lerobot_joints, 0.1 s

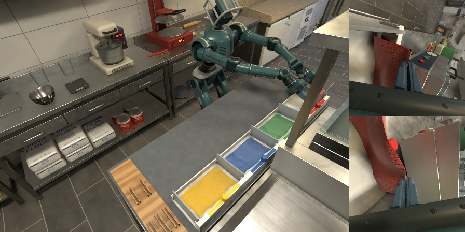R joints 89 6 -100 42 -133 41 153, 789 -75 127, 85 2 -52, 52 -1 85, 2. L joints 86 7 -93 43 -138 43 150, 790 87 122, 85 0 -52, 52 1 85, 2. Torso joints 358. Base. Camera 1045 -1222 876, -62 43 -65, 63 77 -9
{"right_j1.pos": 88.7, "right_j2.pos": 5.6, "right_j3.pos": -99.6, "right_j4.pos": 42.3, "right_j5.pos": -132.6, "right_j6.pos": 40.7, "right_j7.pos": 152.6, "right_grip.pos": 2, "left_j1.pos": 85.7, "left_j2.pos": 7.0, "left_j3.pos": -92.6, "left_j4.pos": 42.9, "left_j5.pos": -137.9, "left_j6.pos": 42.6, "left_j7.pos": 149.8, "left_grip.pos": 2, "t1.pos": 357.7, "forward.pos": 0.0, "left.pos": 0.0, "turn_left.pos": 0.0}

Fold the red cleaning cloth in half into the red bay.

{"right_j1.pos": 88.7, "right_j2.pos": 6.2, "right_j3.pos": -98.8, "right_j4.pos": 43.7, "right_j5.pos": -128.3, "right_j6.pos": 43.7, "right_j7.pos": 148.9, "right_grip.pos": 4, "left_j1.pos": 86.4, "left_j2.pos": 7.6, "left_j3.pos": -93.5, "left_j4.pos": 44.1, "left_j5.pos": -132.0, "left_j6.pos": 45.3, "left_j7.pos": 146.6, "left_grip.pos": 5, "t1.pos": 359.2, "forward.pos": 0.0, "left.pos": -0.2, "turn_left.pos": 0.0}
